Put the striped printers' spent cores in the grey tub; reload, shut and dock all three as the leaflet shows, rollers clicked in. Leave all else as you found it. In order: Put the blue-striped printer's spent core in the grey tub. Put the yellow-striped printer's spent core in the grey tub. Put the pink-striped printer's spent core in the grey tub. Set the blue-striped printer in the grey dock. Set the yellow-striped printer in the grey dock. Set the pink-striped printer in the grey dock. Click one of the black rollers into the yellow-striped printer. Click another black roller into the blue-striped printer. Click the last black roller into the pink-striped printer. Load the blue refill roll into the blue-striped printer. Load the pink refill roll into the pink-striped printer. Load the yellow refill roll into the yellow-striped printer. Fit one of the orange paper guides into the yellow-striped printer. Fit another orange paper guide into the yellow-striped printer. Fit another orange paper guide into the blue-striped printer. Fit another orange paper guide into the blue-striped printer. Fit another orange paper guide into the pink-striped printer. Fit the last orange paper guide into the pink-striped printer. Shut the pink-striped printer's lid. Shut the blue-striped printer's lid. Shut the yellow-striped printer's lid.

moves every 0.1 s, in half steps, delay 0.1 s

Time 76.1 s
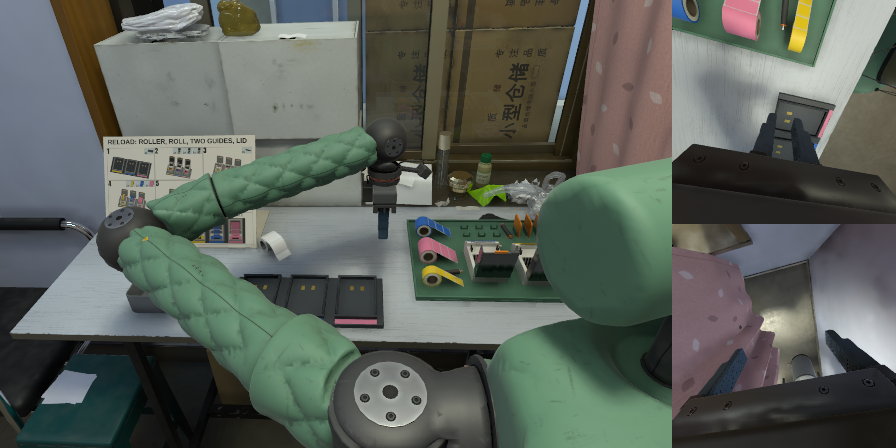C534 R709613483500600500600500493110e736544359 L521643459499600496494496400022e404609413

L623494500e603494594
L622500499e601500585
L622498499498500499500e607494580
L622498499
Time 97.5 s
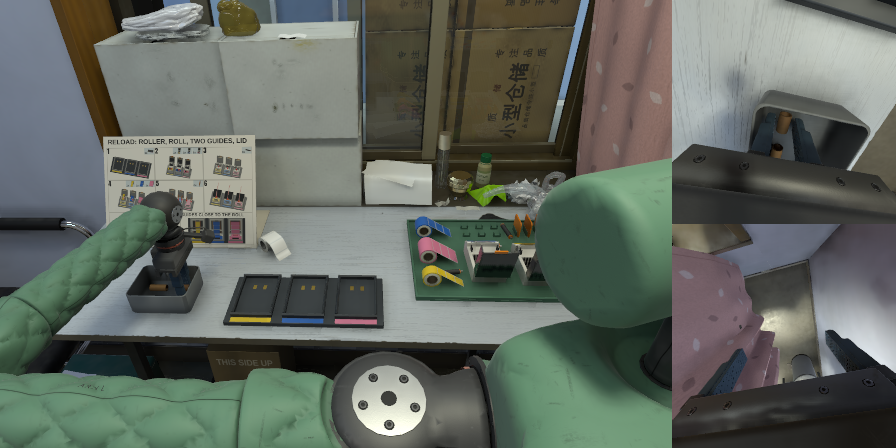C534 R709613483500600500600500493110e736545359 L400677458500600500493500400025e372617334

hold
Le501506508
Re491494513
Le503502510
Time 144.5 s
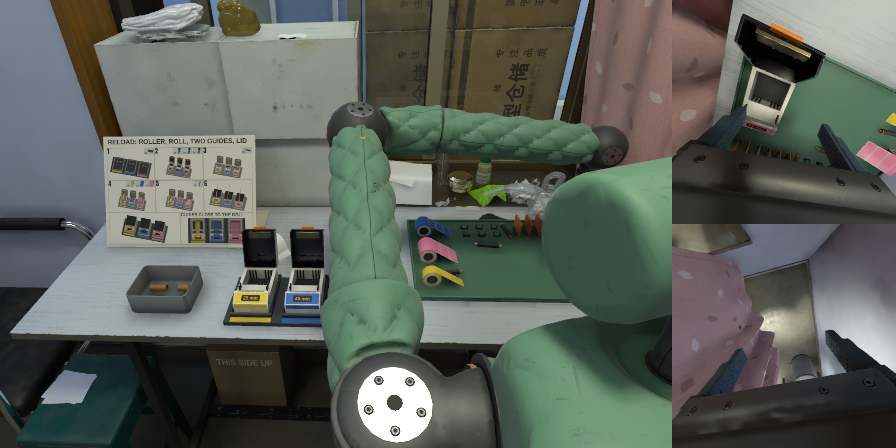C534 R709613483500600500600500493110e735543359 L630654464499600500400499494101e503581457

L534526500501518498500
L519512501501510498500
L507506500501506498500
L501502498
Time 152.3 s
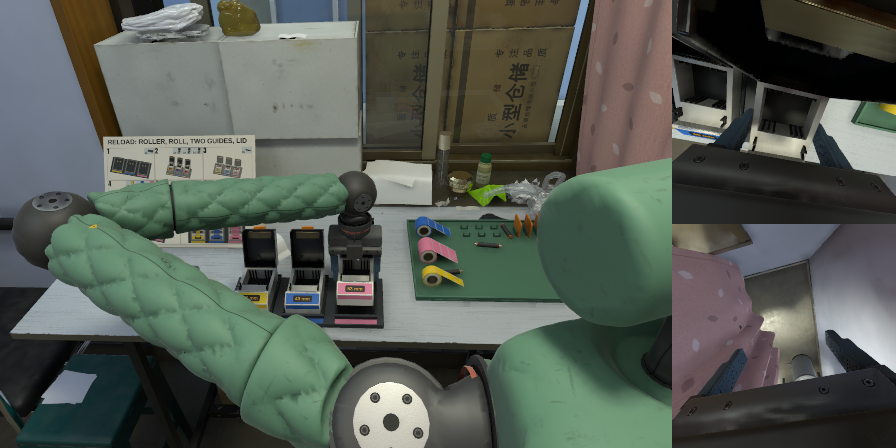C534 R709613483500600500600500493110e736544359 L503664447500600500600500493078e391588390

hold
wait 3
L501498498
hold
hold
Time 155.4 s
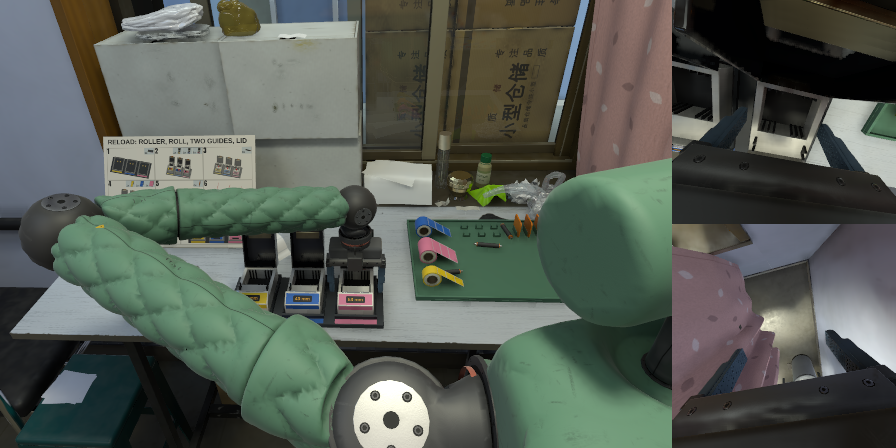C534 R709613483500600500600500493110e736544359 L503672447500600500600500493098e392590392

L500450497e504478498
L500432500
L501410498
L503400500500502500497
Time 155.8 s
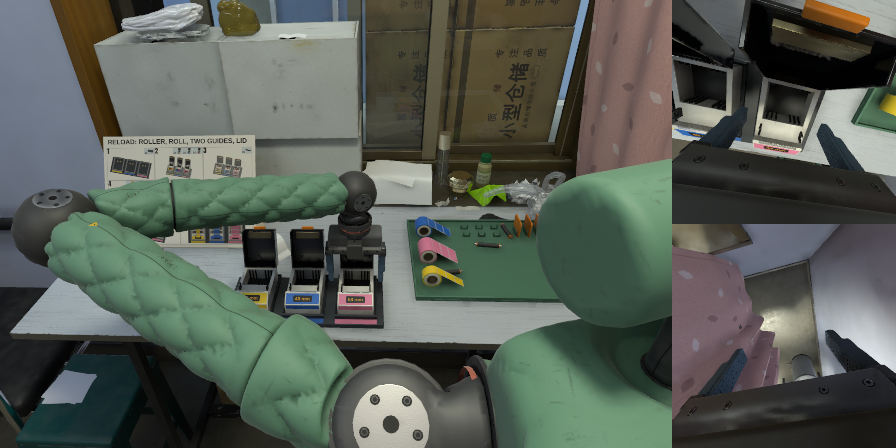C534 R709613483500600500600500493110e736544359 L503662447500600500600500493098e392587390

L523400509500504500500e523454519
L548416522500504500500e546442548
L582450540500504500500e572440582
L604482551500504500500e593450604
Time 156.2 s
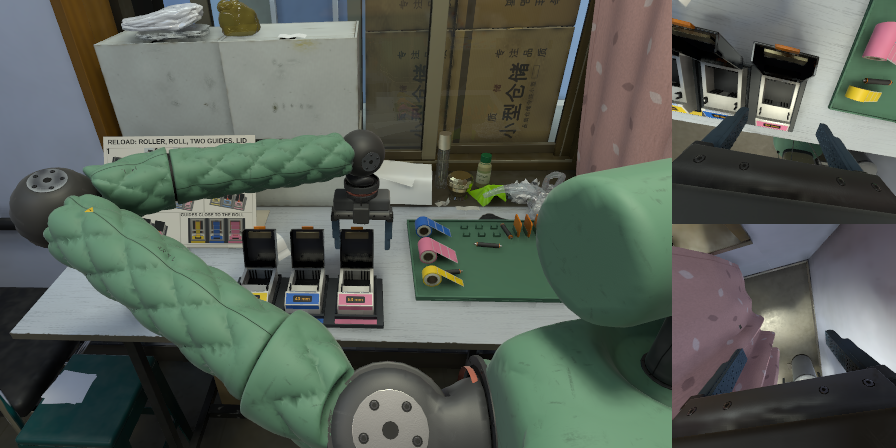C534 R709612483500600500600500493110e736544359 L508641450500600500600500490095e396577393

L613494555500504500500e603456607
L613496552500504500497e607464602
L611498551501504498500e607474594
L612498554501504498495e610480590
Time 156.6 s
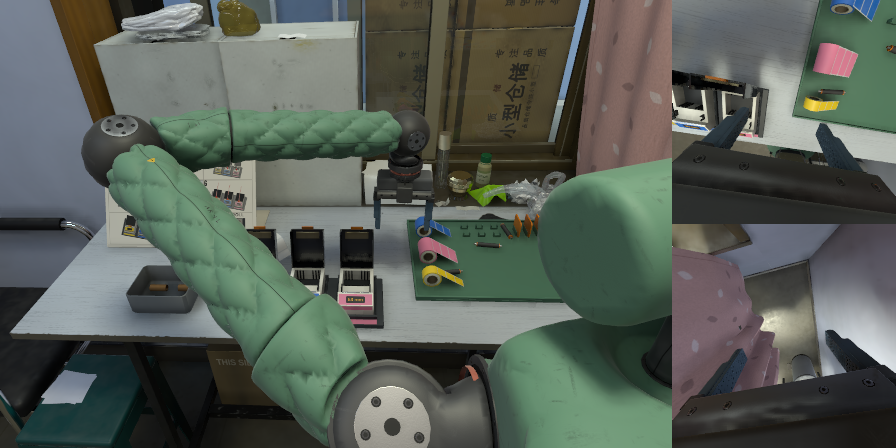C534 R709613483500600500600500493110e735544359 L532639461499600499599500488095e416567413

L609502554503504500500e612488584
L606508552503504500500e610496577
L599520547501504498500e603508569
L586532542501504498500e592518561
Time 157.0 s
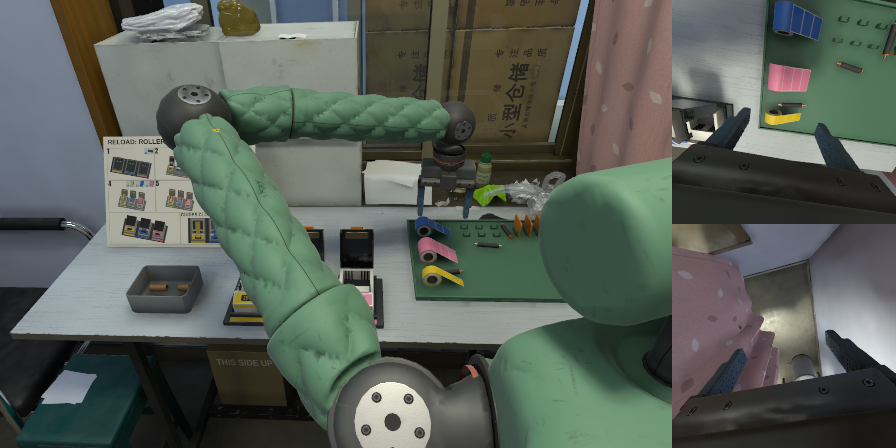C534 R709613483500600500600500493110e736544359 L557640473499600500599501484090e440562430

L573544538e583526555
L565550532501502498497e577532551
L559558531501502498500e570538546
L553560529503502500500e568540542
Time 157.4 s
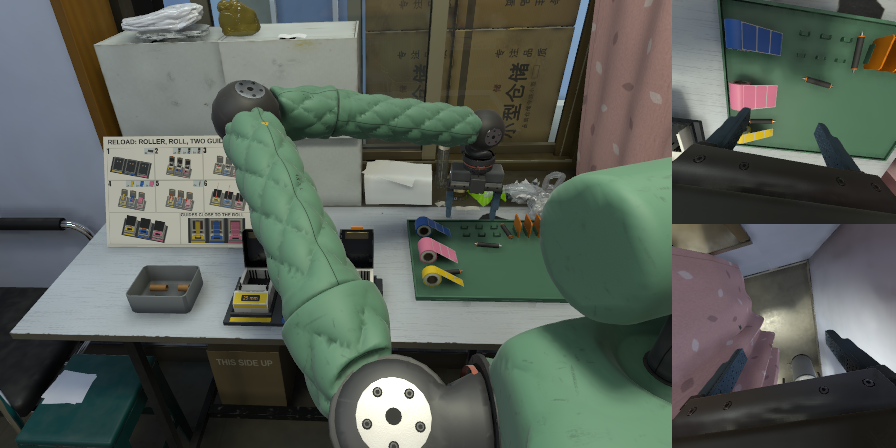C534 R709613483500600500600500493110e736544359 L574649481500600499598500482090e457566441

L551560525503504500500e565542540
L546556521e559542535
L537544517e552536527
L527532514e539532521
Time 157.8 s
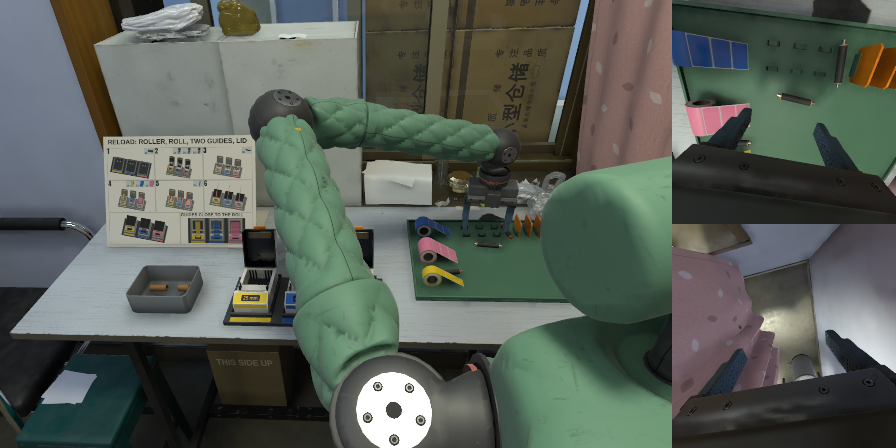C534 R709613483500600500600500493110e736543359 L586662487499600500598501480087e470572449

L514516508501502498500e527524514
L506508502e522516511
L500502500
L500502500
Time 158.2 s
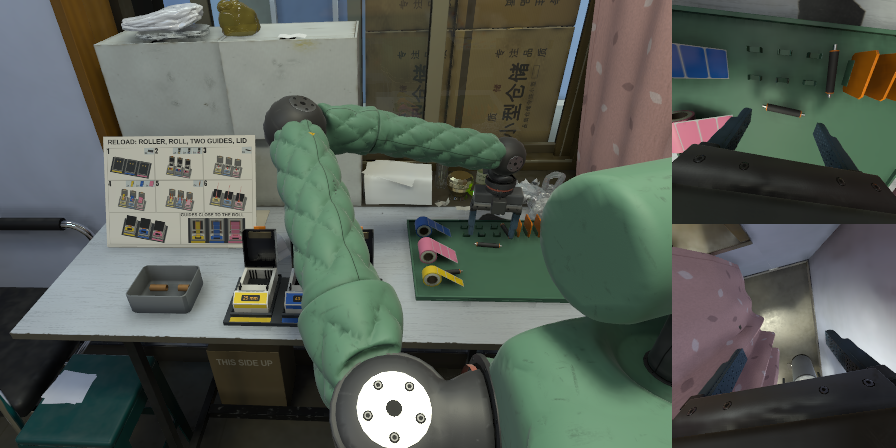C534 R709613483500600500600500493110e735544358 L591668489500600500598500479087e475575451

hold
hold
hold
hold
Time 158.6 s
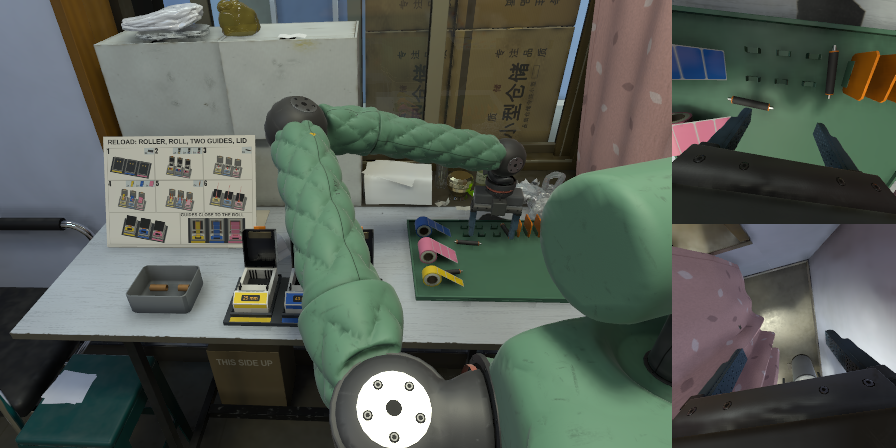C534 R709613483500600500600500493110e736544359 L591668490500600501598500479087e475576451

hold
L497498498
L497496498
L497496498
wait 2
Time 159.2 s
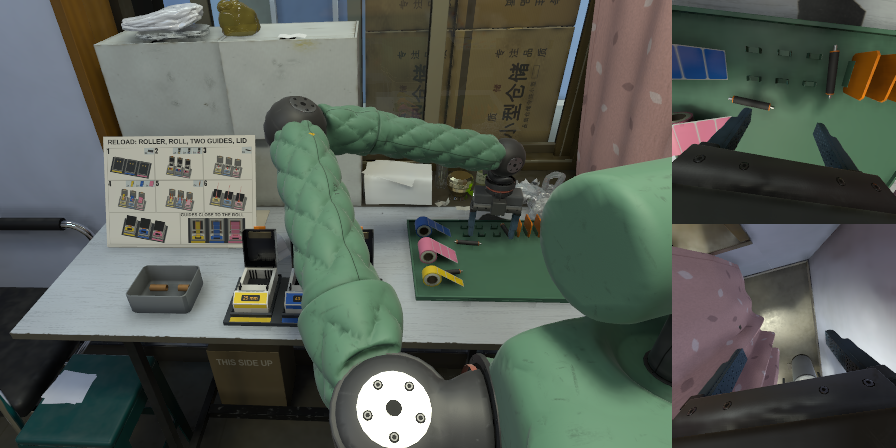C534 R709613483500600500600500493110e736544359 L590668489500600501598500479087e475576451

L486496502
L474496506
L461496509500498500500
L455496512
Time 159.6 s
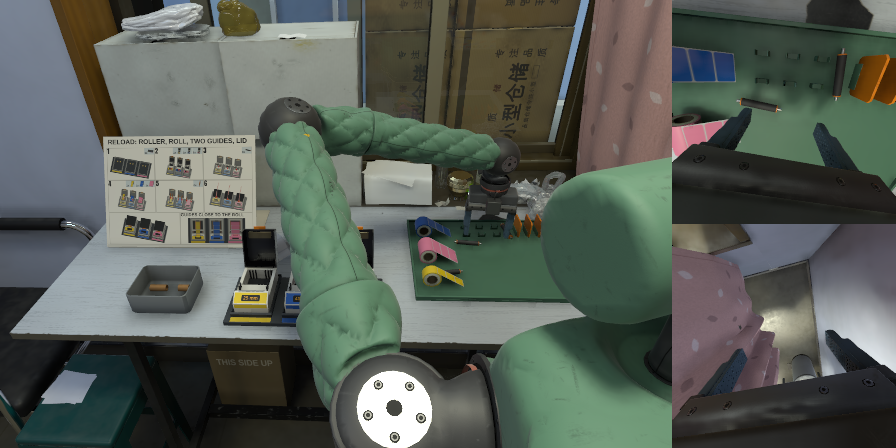C534 R709613483500600500600500493110e736544359 L587668490500600501598500479087e472576450

L457494511
L468496507e487506498
L478496504
L489496502
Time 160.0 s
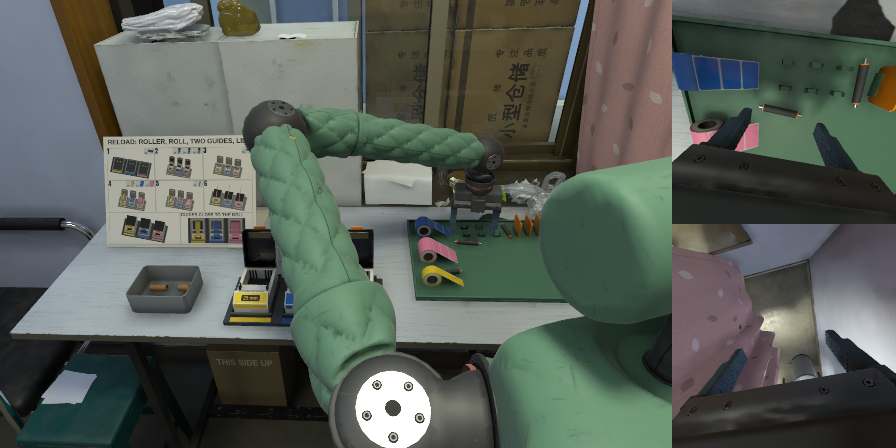C534 R709613483500600500600500493110e736544358 L579668493500600501598500480087e466576448

L496500499
L497502498
L497502498
hold
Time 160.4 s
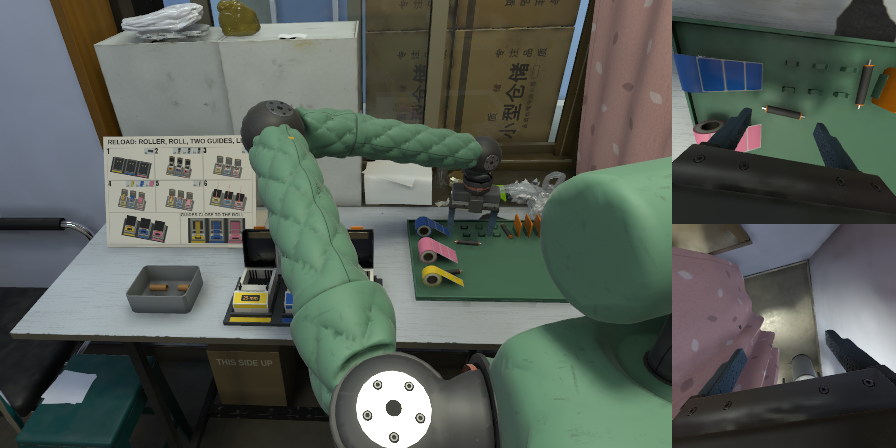C534 R709613483500600500600500493110e736544359 L578668493500600501598500480087e465576448

L498498499
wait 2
L498514499498500499500
L500528497
L497532498
